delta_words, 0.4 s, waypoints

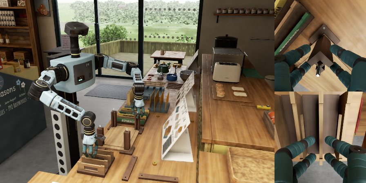R -258 802 1137, 0 100 0, -24 0 -97, 16, tips 19 -16 131, 19 16 131, -19 16 131, -19 -16 131. L 7 760 1561, -4 99 10, 50 10 -86, 33, tips 19 24 131, 19 -25 131, -19 -26 131, -19 26 131. Base. Camera 1676, 0 35 94, 100 0 0

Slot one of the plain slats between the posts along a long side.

R right 0 open 1t500500500i500500500m500500500r500500501 L left 7 up 73 away 37 tipnear 1 cw 6 tipleft 1 close 11t500495500i500506500m500507500r500495500 B500500500
